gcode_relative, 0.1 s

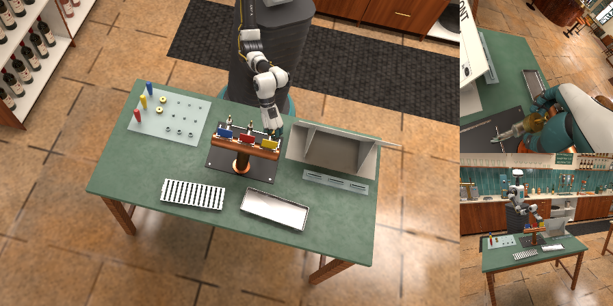R 613 -291 227, 0 -1 -100, 100 7 -1, 34, tips 15 22 124, 24 71 126, 6 71 126, -10 41 60, -22 40 55. Base. Camera 1254 -804 1552, -40 21 -89, 36 93 6

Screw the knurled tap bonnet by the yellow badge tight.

G91 G1 X0.0 Y0.0 Z-0.3 A0.0 B0.1 C10.6 S34.2
M100 (index) -1.0 -0.1 0.0
M100 (little) 0.1 -0.3 1.1
